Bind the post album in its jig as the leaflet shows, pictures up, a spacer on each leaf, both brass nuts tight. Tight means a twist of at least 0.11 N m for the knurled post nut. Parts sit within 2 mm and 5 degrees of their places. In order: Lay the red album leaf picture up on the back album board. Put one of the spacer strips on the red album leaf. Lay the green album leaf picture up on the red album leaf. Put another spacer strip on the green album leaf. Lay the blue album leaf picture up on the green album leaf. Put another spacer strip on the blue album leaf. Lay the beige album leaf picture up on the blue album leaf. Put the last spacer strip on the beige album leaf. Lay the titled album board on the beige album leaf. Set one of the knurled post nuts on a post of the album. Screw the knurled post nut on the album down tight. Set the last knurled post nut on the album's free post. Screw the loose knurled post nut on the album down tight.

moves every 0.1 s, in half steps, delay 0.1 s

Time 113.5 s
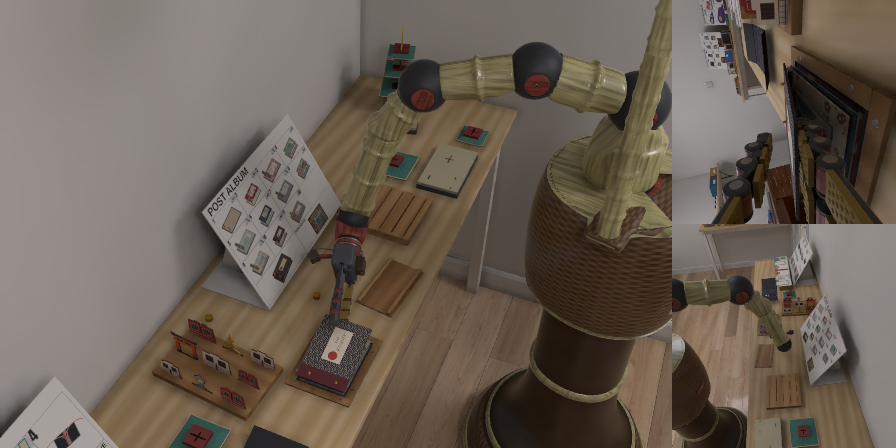C542 R496842545486528405511596526022e546725606

R503500505528510496500
R506502506532512496500
R506502506534512495500
R506502506534510495500
R505504504533510493500
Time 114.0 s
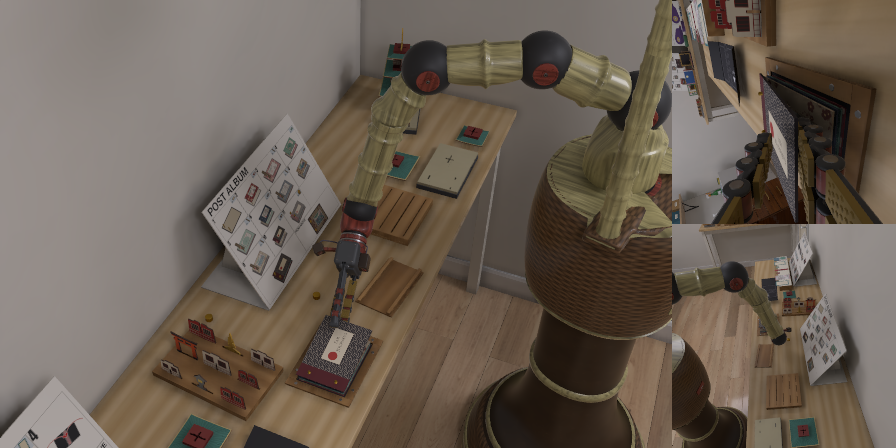C542 R496843546480548415518587545022e547711602

R505504504533510493500
R504502502534510495500
R504500502534510495500
R504498502529510495500
R503496501521506497500
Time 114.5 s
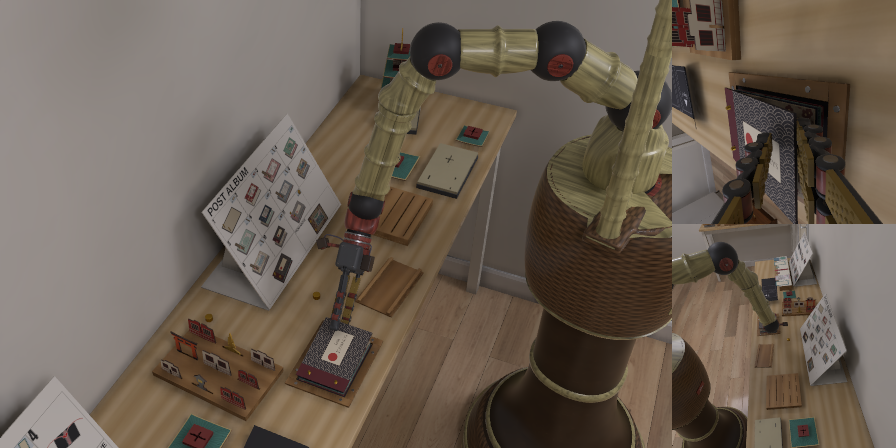C542 R497845547476572435528570566022e551697593

R505498504512504498500
R506498510
R510496517502500499500
R511492519
R511492515
